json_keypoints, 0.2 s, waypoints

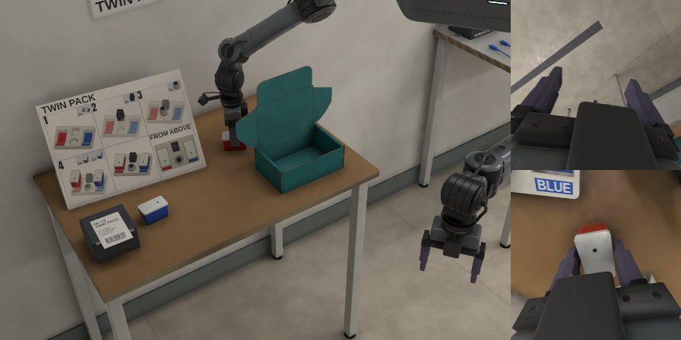R -79 -631 40, 0 0 -100, 91 41 0, 51. L 385 73 162, 0 0 -100, 0 -100 0, 94. Base. Camera 1417 94 1203, -72 -32 -62, -37 93 -5
{"right": {"points": [-79.2, -631.5, 159.8, -111.7, -645.7, 39.7, -46.7, -616.6, 39.8]}, "left": {"points": [385.2, 73.0, 281.6, 385.2, 16.0, 161.6, 385.2, 130.0, 161.6]}, "base": [0.0, 0.0, 0.000]}

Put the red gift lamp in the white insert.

{"right": {"points": [-79.5, -631.3, 160.1, -103.1, -641.3, 40.1, -56.1, -620.8, 40.2]}, "base": [-0.3, 0.0, 0.000]}
